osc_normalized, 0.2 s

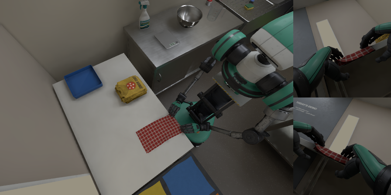R 417 -89 796, 83 43 -36, 36 9 93, 60, tips 15 9 124, 21 84 125, 4 84 125, -12 85 122, -28 87 109. L 419 28 796, 84 -41 -36, -37 7 -93, 60, tips 15 -9 124, 21 -84 125, 4 -84 125, -12 -85 122, -28 -87 109. Base. Camera 853 76 1916, -27 -34 -90, -84 54 5

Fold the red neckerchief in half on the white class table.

[0.001, -0.005, -0.002, -0.003, 0.014, 0.000, -0.22, 0.000, 0.000, 0.000, 0.000, 0.000, 0.000, 0.000, 0.000, 0.000, 0.000, 0.000, 0.000, 0.000, 0.000, 0.000, -0.005, 0.001, -0.002, 0.000, 0.000, 0.000, -0.20, 0.000, 0.000, 0.000, 0.000, 0.000, 0.000, 0.006, -0.005, 0.004, 0.000, 0.000, 0.000, 0.000, 0.000, 0.000, 0.000, 0.000, 0.000]
